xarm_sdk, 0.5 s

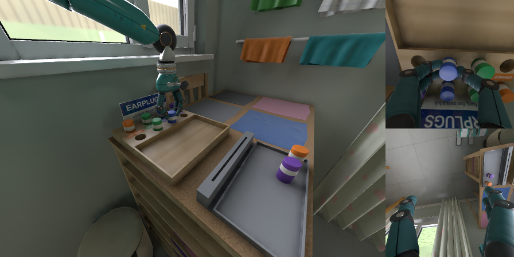R 428 -270 465, 0 0 -100, 0 100 0, 126, tips 0 -75 146, 12 74 147, -12 74 147. L 426 446 67, 0 1 -100, -99 -11 0, 26, tips 0 21 145, 12 -21 146, -12 -23 146. Base. Head 46 31. Camera 171 64 276, 59 61 -52, 72 -70 0
right.set_servo_cartesian([428.4, -269.7, 464.8, 180.0, 0.1, -179.9])
right.set_gripper_position(850)
right.move_thumb(0.0, -74.9, 145.6)
right.move_index(11.5, 73.6, 146.7)
right.move_middle(-11.5, 73.6, 146.7)
left.set_servo_cartesian([426.0, 446.0, 66.6, -179.9, 0.3, -83.9])
left.set_gripper_position(174)
left.move_thumb(0.0, 20.9, 145.4)
left.move_index(11.5, -21.4, 146.2)
left.move_middle(-11.5, -22.7, 146.4)
base.move(0.0, 0.0, 0.0)
head.move(45.8, 31.5)

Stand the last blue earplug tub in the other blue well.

right.set_servo_cartesian([428.7, -269.5, 464.8, 180.0, 0.1, -179.9])
left.set_servo_cartesian([426.0, 446.0, 61.6, -179.8, 0.3, -84.0])
left.set_gripper_position(76)
left.move_thumb(0.0, 15.9, 144.4)
left.move_index(11.5, -17.4, 145.2)
left.move_middle(-11.5, -18.7, 145.4)
base.move(0.0, 0.1, 0.0)
